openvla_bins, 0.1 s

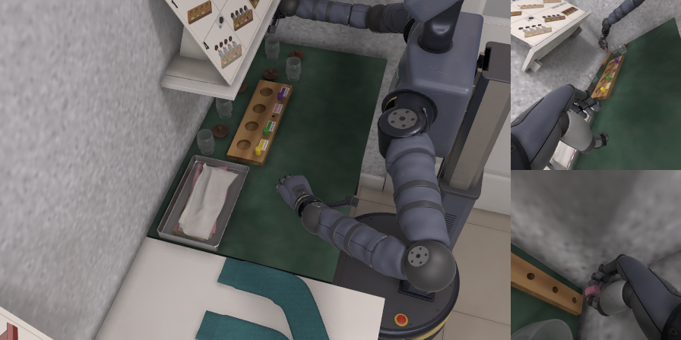R -5 -532 2057, -12 33 94, -90 -44 4, 11, tips 15 34 124, 23 60 125, 6 61 124, -10 42 56, -22 41 51. L 112 74 1477, -6 32 95, 31 91 -29, 40, tips 15 -19 124, 21 -74 125, 4 -74 126, -13 -75 122, -28 -77 110. Base. Camera 1372, -5 -61 -79

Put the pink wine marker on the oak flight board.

127 130 117 128 129 129 0 128 128 128 128 128 128 128 128 128 128 128 128 128 128 128 128 128 128 128 128 128 106 128 128 128 128 128 128 128 128 128 128 128 128 128 128 128 128 128 128
